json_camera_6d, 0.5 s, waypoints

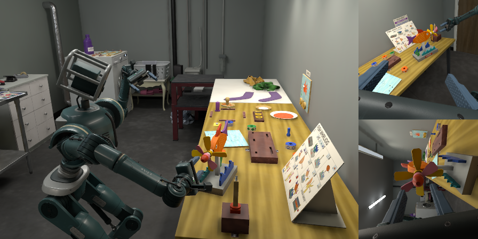R 70 170 1154, 41 -30 86, 28 94 20, 45. L -179 -193 1744, 61 48 -63, -76 58 -29, 110. Base. Camera 709, -3 -95 -32
{"right": {"position": [0.070, 0.170, 1.154], "rotation": [0.869, -0.155, -0.469, 0.275, 0.940, 0.200], "gripper": 0.045}, "left": {"position": [-0.179, -0.193, 1.744], "rotation": [-0.225, -0.656, -0.721, -0.761, 0.580, -0.290], "gripper": 0.110}, "base": [0.000, 0.000, 0.000]}

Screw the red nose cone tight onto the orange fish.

{"right": {"position": [0.063, 0.175, 1.139], "rotation": [0.870, -0.155, -0.469, 0.275, 0.940, 0.201], "gripper": 0.045}, "left": {"position": [-0.179, -0.193, 1.744], "rotation": [-0.224, -0.656, -0.721, -0.761, 0.580, -0.291], "gripper": 0.110}, "base": [0.000, 0.000, 0.000]}
